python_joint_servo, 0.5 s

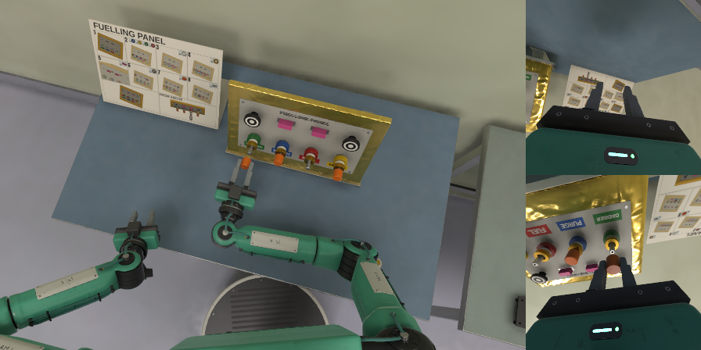R joints 31 5 -74 96 -57 -96 82, 574 19 202, 94 -34 -5, 34 94 0, 25. L joints 58 75 -104 136 -6 -61 96, 459 322 161, 77 0 -64, 0 100 1, 38. Torso joints 808. Base. Camera 239 -5 1324, 26 -2 -97, -8 -100 0
right.servo_j([0.537, 0.095, -1.293, 1.668, -0.992, -1.684, 1.427])
right.gripper.move(0.025)
left.servo_j([1.020, 1.314, -1.814, 2.379, -0.104, -1.067, 1.675])
left.gripper.move(0.038)
torso.move(0.808)
base.move(0.000, 0.000, 0.000)

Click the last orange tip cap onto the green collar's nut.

right.servo_j([0.547, 0.108, -1.269, 1.625, -0.970, -1.625, 1.466])
right.gripper.move(0.001)
